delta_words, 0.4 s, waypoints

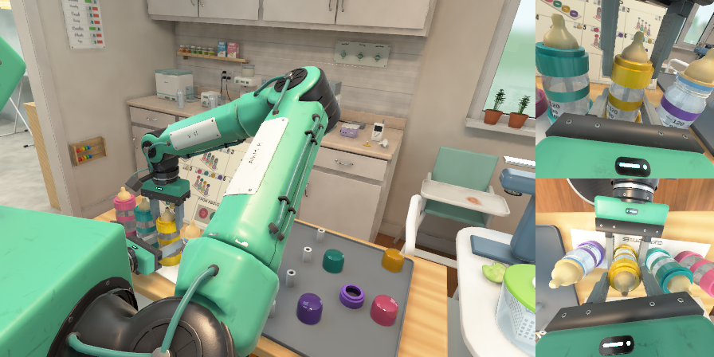R -230 461 696, -1 100 -1, -95 0 30, 56. L -228 518 698, 55 10 83, 83 0 -55, 53. Base. Camera 585, 3 42 91, 100 -6 0

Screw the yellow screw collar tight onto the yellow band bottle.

R right 2 down 1 away 1 cw 44 tipright 1 close 10 L near 1 tipaway 1 close 10
